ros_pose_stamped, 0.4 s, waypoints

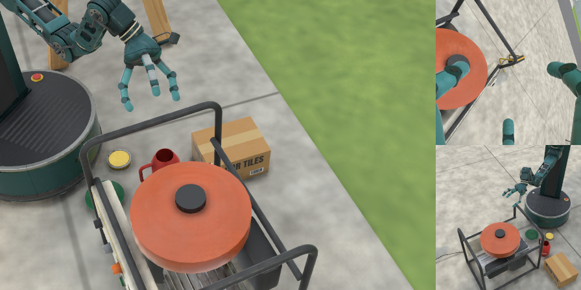R 722 -230 829, 56 -62 -55, -46 -78 42, 116, tips 0 -67 153, 57 33 153, -57 33 153. Camera 1221 -1034 1736, -25 61 -76, 92 39 1
pose: {position: {x: 0.7223, y: -0.2302, z: 0.8286}, orientation: {x: 0.869, y: -0.136, z: 0.369, w: 0.300}}
gripper: {position: 0.1159}
thumb: {thumb_x: 0.0000, thumb_y: -0.0667, thumb_z: 0.1526}
index: {index_x: 0.0571, index_y: 0.0330, index_z: 0.1526}
middle: {middle_x: -0.0572, middle_y: 0.0330, middle_z: 0.1526}

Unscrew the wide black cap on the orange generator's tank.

pose: {position: {x: 0.7223, y: -0.2304, z: 0.7301}, orientation: {x: 0.869, y: -0.136, z: 0.369, w: 0.300}}
gripper: {position: 0.1161}
thumb: {thumb_x: 0.0000, thumb_y: -0.0669, thumb_z: 0.1526}
index: {index_x: 0.0573, index_y: 0.0332, index_z: 0.1526}
middle: {middle_x: -0.0573, middle_y: 0.0332, middle_z: 0.1526}
